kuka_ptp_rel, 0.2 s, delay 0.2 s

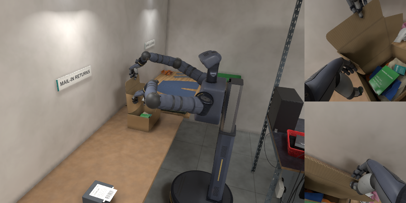R joints 110 17 -87 67 73 -86 58, 675 -81 1170, 1 0 -100, 99 -16 0, 8, tips 15 34 125, 21 57 126, 4 57 125, -13 54 122, -27 57 110. L joints 106 41 -99 115 63 -65 77, 546 79 1037, 7 -13 -99, -99 15 -9, 49, tips 15 -15 124, 21 -78 125, 4 -80 125, -12 -80 122, -27 -82 109. Torso joints 665. Base. Camera -47 1505 1742, 30 -86 -41, -94 -34 3

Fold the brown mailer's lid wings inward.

R: PTP_REL {A1 -0.07, A2 0.07, A3 0.00, A4 -0.07, A5 0.01, A6 0.09, A7 -0.11}
R: GRIP(5.9)
L: PTP_REL {A1 0.00, A2 2.86, A3 0.14, A4 1.03, A5 0.50, A6 0.42, A7 -2.00}
L: GRIP(49.9)
